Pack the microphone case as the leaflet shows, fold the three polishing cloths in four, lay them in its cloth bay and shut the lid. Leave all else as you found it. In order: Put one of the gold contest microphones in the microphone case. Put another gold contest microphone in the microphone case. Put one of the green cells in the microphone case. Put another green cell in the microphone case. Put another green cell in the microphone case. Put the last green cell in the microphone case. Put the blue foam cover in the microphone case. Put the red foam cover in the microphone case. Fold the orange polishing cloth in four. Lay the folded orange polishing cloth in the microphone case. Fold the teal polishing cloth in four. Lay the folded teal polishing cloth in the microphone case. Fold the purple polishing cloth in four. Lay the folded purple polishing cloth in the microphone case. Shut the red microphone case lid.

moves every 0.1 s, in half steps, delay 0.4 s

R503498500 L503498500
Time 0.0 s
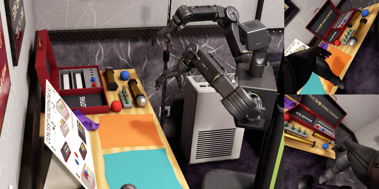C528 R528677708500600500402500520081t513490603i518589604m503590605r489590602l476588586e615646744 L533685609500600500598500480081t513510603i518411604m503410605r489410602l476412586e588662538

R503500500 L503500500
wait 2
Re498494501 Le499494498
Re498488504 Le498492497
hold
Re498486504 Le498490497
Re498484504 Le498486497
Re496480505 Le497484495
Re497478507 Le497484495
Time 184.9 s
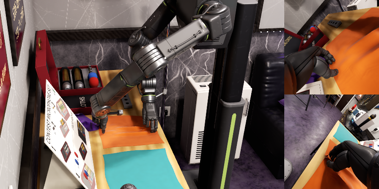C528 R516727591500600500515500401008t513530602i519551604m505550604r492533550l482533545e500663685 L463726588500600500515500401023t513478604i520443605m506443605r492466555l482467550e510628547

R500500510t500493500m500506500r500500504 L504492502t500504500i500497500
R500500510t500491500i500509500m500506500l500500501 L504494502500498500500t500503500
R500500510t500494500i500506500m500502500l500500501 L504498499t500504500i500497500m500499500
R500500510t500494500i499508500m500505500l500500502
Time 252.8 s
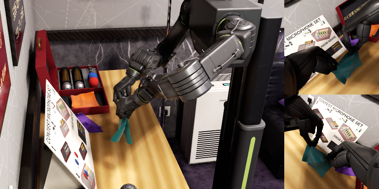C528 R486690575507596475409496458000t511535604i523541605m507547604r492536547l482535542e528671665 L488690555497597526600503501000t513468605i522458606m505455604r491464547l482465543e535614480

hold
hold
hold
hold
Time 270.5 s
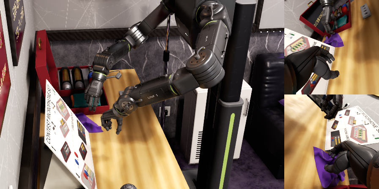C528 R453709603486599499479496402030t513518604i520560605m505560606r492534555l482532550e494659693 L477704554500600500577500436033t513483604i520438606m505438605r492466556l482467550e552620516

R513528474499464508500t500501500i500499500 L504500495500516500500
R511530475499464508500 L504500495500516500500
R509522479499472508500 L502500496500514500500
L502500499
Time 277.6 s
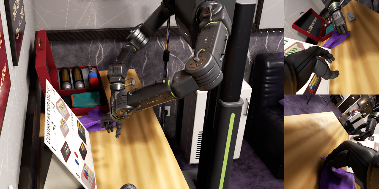C528 R480720603487599496523499403000t512530606i520540605m506543607r492536547l482535543e498663696 L477706551500600500561500421032t513483604i520438606m505438605r492466556l482467550e551623516

R541500513504500495500
R535500512
R520500508500500497500
hold
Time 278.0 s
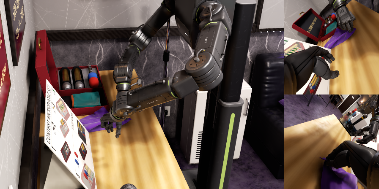C528 R487721605490599497522499402000t512530606i520540605m506543607r492536547l482535543e500664699 L477706551500600500561500421032t513483604i520438606m505438605r492466556l482467550e551623516

hold
hold
R518500502500500497500
R534502503
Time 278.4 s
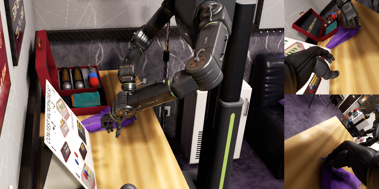C528 R493721606493600499522500402000t512530606i520540605m506543607r492536547l482535543e502666701 L477706551500600500561500421032t513483604i520438606m505438605r492466556l482467550e551623516

R546504502502500496500
R546506502502500496500
R546504502
R546504502499500496500
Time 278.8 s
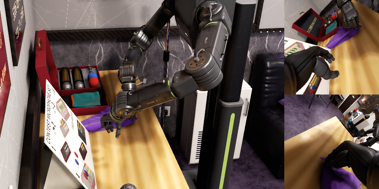C528 R493721606494600498522500402000t512530606i520540605m506543607r492536547l482535543e503666701 L477706551500600500561500421032t513483604i520438606m505438605r492466556l482467550e551623516

R546504502501500494500
R547504501
R547506501501500494500
R544504500
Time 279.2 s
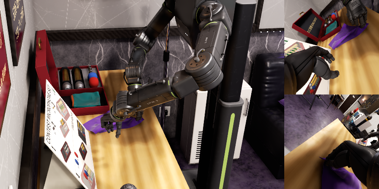C528 R501722606496600500522500402000t512530606i520540605m506543607r492536547l482535543e506668701 L477706551500600500561500421032t513483604i520438606m505438605r492466556l482467550e551623516

R533502501
R516500501
hold
hold
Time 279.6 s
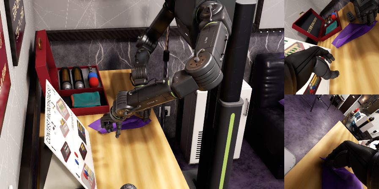C528 R509723606499600500522500402000t512530606i520540605m506543607r492536547l482535543e509670701 L477706551500600500561500421032t513483604i520438606m505438605r492466556l482467550e551623516

L501504529505510504500i500501500
L502510558510520507500
L503516576514526510500t500499500m500501500
L502516582515528511500t499500500i500501500m500501500e477532516
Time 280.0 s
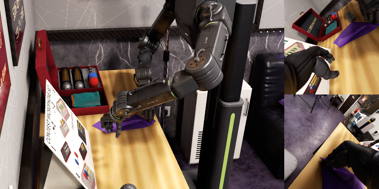C528 R513724606500600500522500402000t512530606i520540605m506543607r492536547l482535543e511671701 L477706551500600500561500421032t513483604i520438606m505438605r492466556l482467550e551623516

L502518582517528510500t500499500e477534519
L502518582517528510500e472538523
L503518576516524508500t500499500
L506520570515518507500
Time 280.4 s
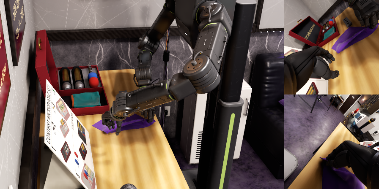C528 R513724606500600500522500402000t512530606i520540605m506543607r492536547l482535543e511671701 L477708560497600506552507415032t513483604i520439606m505439605r492466556l482467550e549626518

L508520566513514505500t500499500m500501500
L508520563513514505500t500500501i500501500m501500500
L505518563513514505500t500499500m500501500
L507520561513514505500
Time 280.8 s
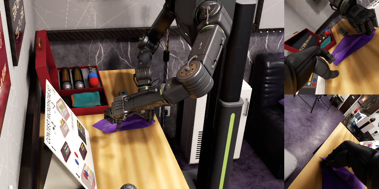C528 R513724606500600500522500402000t512530606i520540605m506543607r492536547l482535543e511671701 L478711574493598517537518409030t513482604i520440606m505439605r492466556l482467550e545632521

L505520563513514505500
L507520559513514505500
L506512543
hold
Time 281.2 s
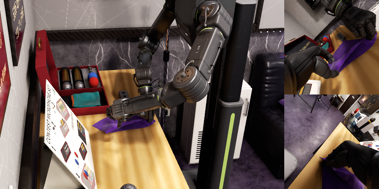C528 R513724606500600500522500402000t512530606i520540605m506543607r492536547l482535543e511671701 L479715585493596526528527408029t513482605i520440606m506440605r492466556l482467550e543639525

hold
hold
hold
L501508504
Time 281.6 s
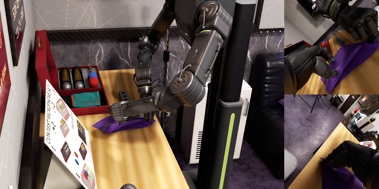C528 R513724606500600500522500402000t512530606i520540605m506543607r492536547l482535543e511671701 L480718594492594533521534408028t513481604i520441606m505440605r492466556l482467550e541645530

L502520506e490508510
L503528508
L503528508
L503522505
L502516503
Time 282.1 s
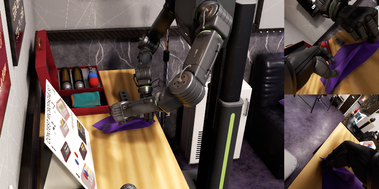C528 R513724606500600500522500402000t512530606i520540605m506543607r492536547l482535543e511671701 L480719595492594533521534408028t513481604i520441606m505440605r492466556l482467550e541646531

L501512502
L503512500
L505508494500492500500
L508504484500486500500
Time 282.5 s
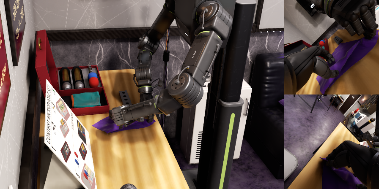C528 R513724606500600500522500402000t512530606i520540605m506543607r492536547l482535543e511671701 L480724595492594533521534408028t513481604i520441606m505440605r492466556l482467550e540648533

L512504479500480500500
L514502475500478500500t501505501
L516502474500476500500t501506501
L515500477500476500500t501508502
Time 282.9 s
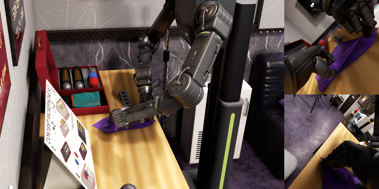C528 R513724606500600500522500402000t512530606i520540605m506543607r492536547l482535543e511671701 L480725595492594533523534409025t512478604i520441606m505440605r492466556l482467550e541649533

L515500477500476500500
L517502478500476500500t500509502
L519502479500476500500t500509501
L519504479500476500500t500510501
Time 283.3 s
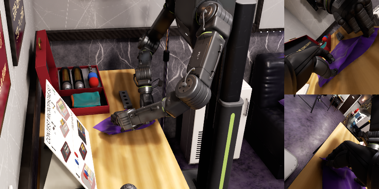C528 R513724606500600500522500402000t512530606i520540605m506543607r492536547l482535543e511671701 L482725591488594532533534412023t513477603i520441606m505440605r492466556l482467550e546649530

L519504479500476500500
L519504479500478500500t501511501
L515504487
L510504493500492500500t501512501
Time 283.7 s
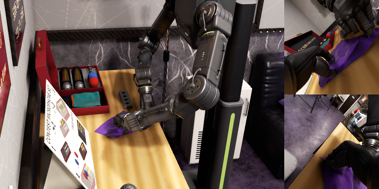C528 R513724606500600500522500402000t512530606i520540605m506543607r492536547l482535543e511671701 L485725586483594530547534419025t513478604i520441606m505440605r492466556l482467550e553647528

hold
Lt501512501
Lt501513501
Rt505534483 L503502500
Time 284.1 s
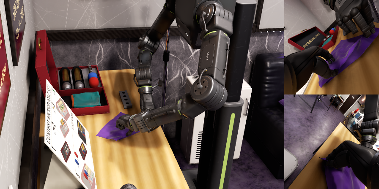C528 R513724606500600500522500402000t512530606i520540605m506543607r492536547l482535543e511671701 L487725583480594528556534424025t513478604i520441606m505440605r492466556l482467550e558647526

R503502500t503525489i497493497m498489492r500500501l500500501 L502494499
Rt502515495i498498499m499494496r500498505l500499503 L500486500t501513502
R502502499t501501498i501508500m499506498l501497505 L497478500496498498500
Rt500504499i500504500m498501498r500499507l501498506 L494472499492496496500t500505501
R501498502t501498499i500508499m499506498 L493468500491496494500t499497500
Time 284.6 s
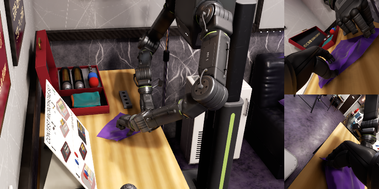C528 R513724606500600500522500402000t512530606i520540605m506543607r492536547l482535543e511671701 L487725583480594528556534425028t513481604i520441606m505440605r492466556l482467550e559646526

R501496504t501498500i499504500m499503499r500500503 L492468499493494493500t499507499i500502500m500501500
R497484507500498500500t500492500i500508500m500508500l500500501 L485472496491492491500t500496499i500507498m500505498r500500498l500500499
R493470507t500496500i500503500m500503500 L475476496489490491500t500504499i500498500m500499500r500500499l501500500
R489462508500496500500t500492500i500507500m501507500 L469478495487490489500t500496499
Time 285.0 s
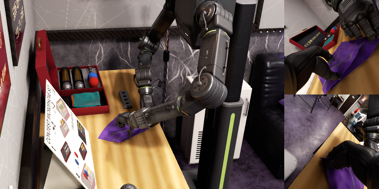C528 R513724605500600500522500402001t512532604i520546605m505546605r492534554l482533548e511671701 L486721582481595525558531425039t513492606i520441606m505440605r492466556l482467550e557643524

R484462512500492500500t500492500i500507500m500507500 L467480492487490489500t500496499r500500501l500500501
R470474514500484500500 L470486492489490488500t500494500
R456486514500474500500t500498500i500502500m500502500 L471494494490490490500t500493500
R444494515500468500500t500498500i500502500m500502500 L472500498491492491500t500496500i500501500
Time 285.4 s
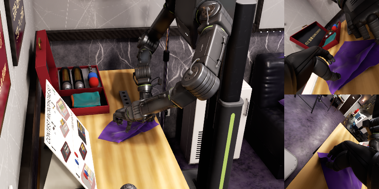C528 R512721606500600500523500403013t513527604i520553605m505552605r492534555l482533550e510670702 L483717582485597518563524426037t513492605i520443605m505442604r492466555l482467550e549634521

R440498516499466498500i500501500 L472502498491494494500t500492499i500504499m500503499r500500499l501500499
R438498517499466498500 L471502501493494493500t500497500i500500499m500499500r500500499l501500500
R440498516499466498500 L473502500493492493500i500499500m500499500r501500500
R440498516500466500500 L474502501493492493500r500500501
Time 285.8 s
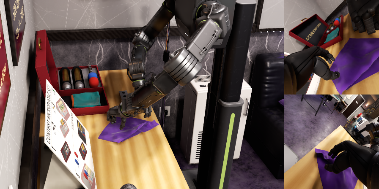C528 R507717608500600500534500406026t513520604i520559605m505559605r492534555l482533550e504667703 L478715580490599512569516429033t513486605i520439606m505440605r492466556l482467550e535622522

R440498516500466500500 L473502500493492493500
R440498516500466500500 L471502501493492493500
R440498516498466501500t500499500i500501500 L471502501493492493500
R439498514498466501500 L471502501493492493500
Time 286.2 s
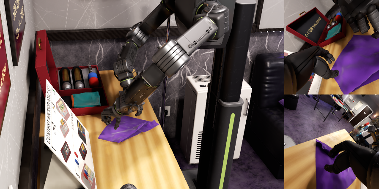C528 R496717611501600500552499415029t512519604i520560605m505560605r492534555l482533550e497661701 L473716580493600507572510432029t513482604i520440605m505440605r492466555l483467550e525617527

R443498513500468500500 L474502501494494495500
R461498511500478500500 L483500500495496496500
L491498501
hold
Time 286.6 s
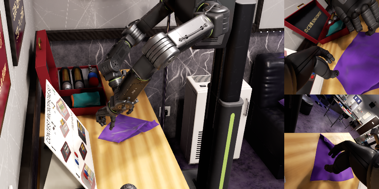C528 R485717613501600499569499428029t512518604i520560605m505560605r492534555l482533550e492657697 L468716580498600503576504435030t513482605i520439605m505439605r492466556l483467550e518613532

hold
hold
hold
R506508505500496500500t500501500 L503508505500494500500t500499500i500501500m500501500
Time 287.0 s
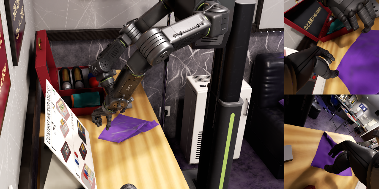C528 R478717615501600499577499437030t512518604i520561605m505560605r492534555l482533550e489654692 L464717579500600500577500437030t513482605i520439605m505439605r492466556l483467550e513611536

R510518510500492500500m500501500 L506518505500490500500
R514526512500490500500t501505499i500498500m500499500 L509526509500486500500t500495499i500502500r500500499l500500499e496522508
R514528512500490500500t501500500i500501500m500501500 L509526509500486500500t500499500m500501500
R515526511500488500500t500504500i500498500m500498500 L507526510500484500500t500496500i500502500m500502500
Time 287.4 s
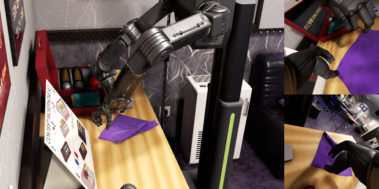C528 R478717615501600499577499437030t512518604i520561605m505560605r492534555l482533550e489654692 L464717579500600500577500437030t513482605i520439605m505439605r492466556l483467550e513611537

R515526511500488500500t500498500i500499500m500499500e506502491 L507526510500486500500t500501500i501500500m500501500
R511524509t500499500i500499500e503498490 L505524507498490501500l500500501
R506520505e499494491 L502520503r500500501
R502516503e496494491 L501516502
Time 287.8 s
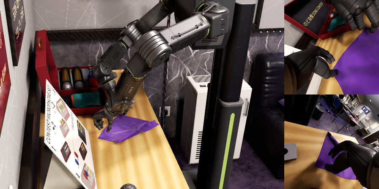C528 R480721617501600499581499441028t513520604i520560605m505560605r492534555l482533550e490656691 L465721580500600500582500443026t513479604i520441605m505441605r492466555l482467550e512614538

R501514502e496494491 L501514502i499500500
R501510502
hold
L503504500500500500500
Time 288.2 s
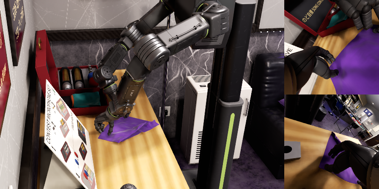C528 R482726618501600500583499445027t513520604i520559605m505559605r492534555l482533550e491656690 L466726581500600500585500448026t513480604i521441605m505441605r492466555l482467550e511617540

hold
Rt500499501
Lm500500501
R501504502499500498500t499498501 L502504499500500500500
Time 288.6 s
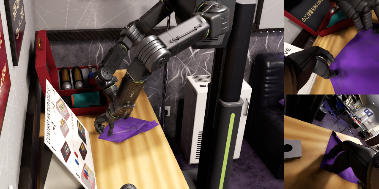C528 R482727618501600500583499445027t513520604i520559605m505559605r492534555l482533550e490655689 L466726582499600500585501448026t513480604i520442605m505442605r492466556l482467550e511619540

R501504502498500497500t499501500i500498500m500498500 Lt500498500i500502500m500502500
Rt500504500i500496500m500496500 Lt500496500i500504500m500505500
Ri500496500
Rt500504500i500496500m500496500 Lt500496500i500505500m500505500
R503506500499500498500t500505500i500496500m500496500 Lt500496500i500505500m500505500
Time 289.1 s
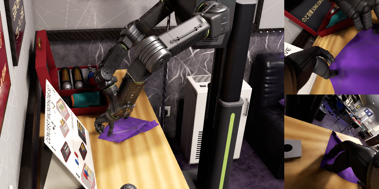C528 R482727618501600500583499445027t513520604i520559605m505559605r492534555l482533550e490655689 L466726581499600500585501448026t513480604i520442605m505442605r492466556l482467550e511619540

Ri500496500m500496500 Li500505500m500505500
Rt499505500i500495500m500496500 Lt500496500i500505500m500505500
Rt499505500i500495500m500496500 Lt500496500i500505500m500505500
Rt500505500i500495500m500496500 Lt500496500i500505500m500505500
